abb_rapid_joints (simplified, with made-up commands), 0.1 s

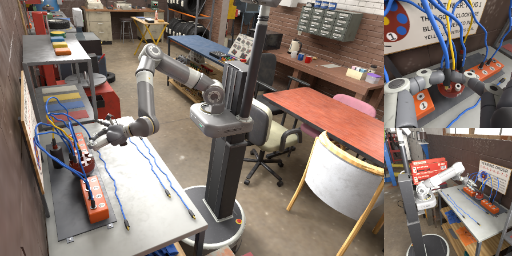R joints 23 59 64 115 82 -107 70, 728 102 226, 83 -41 -37, -44 -90 1, 8, tips 0 -18 156, 30 125 156, 0 13 159, -30 126 155. Torso joints 844. Base. Camera 764 1181 904, -39 -77 -50, -91 41 7
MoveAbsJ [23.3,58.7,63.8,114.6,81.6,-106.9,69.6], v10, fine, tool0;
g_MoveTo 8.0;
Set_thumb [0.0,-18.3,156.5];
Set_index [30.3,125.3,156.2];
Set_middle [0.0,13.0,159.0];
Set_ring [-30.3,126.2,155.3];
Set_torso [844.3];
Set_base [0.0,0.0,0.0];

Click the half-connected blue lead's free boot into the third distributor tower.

MoveAbsJ [21.0,64.6,56.1,112.9,68.7,-109.4,75.7], v400, fine, tool0;
g_MoveTo 0.0;
Set_thumb [0.0,-4.3,148.5];
Set_index [30.3,125.4,156.2];
Set_middle [0.0,-9.4,145.6];
Set_ring [-30.3,126.0,154.9];
Set_torso [845.4];
